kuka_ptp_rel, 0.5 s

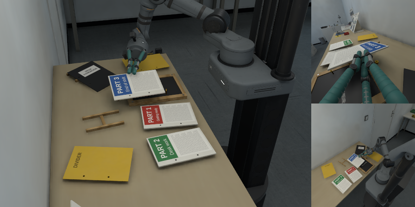R joints 76 -42 61 103 42 102 -51, 496 -81 106, 33 93 -17, 81 -18 55, 10. Torso joints 688. Base. Camera 685 1141 814, -19 -79 -58, -97 23 0

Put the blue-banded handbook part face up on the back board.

PTP_REL {A1 11.28, A2 0.80, A3 2.06, A4 1.91, A5 -10.20, A6 1.57, A7 -4.82}
GRIP(0.0)
